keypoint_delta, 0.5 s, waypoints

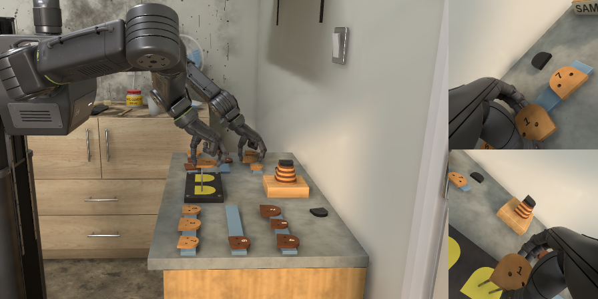R -37 326 1044, 0 100 0, 100 0 1, 46, tips 13 7 104, 20 65 105, 5 65 105, -8 35 48, -18 35 44. L 96 406 1350, 0 100 0, -100 0 3, 46, tips 13 -8 105, 20 -66 105, 5 -67 105, -8 -35 48, -18 -35 43. Base. Camera 423, 0 27 96, 100 -2 0

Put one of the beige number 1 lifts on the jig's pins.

R495511508513499501485500501t501513499i499494499m500494498r500500499l500500500 L500500499514500500486500500t500488499i499507499m500507499r500501501l500501501 B500500500
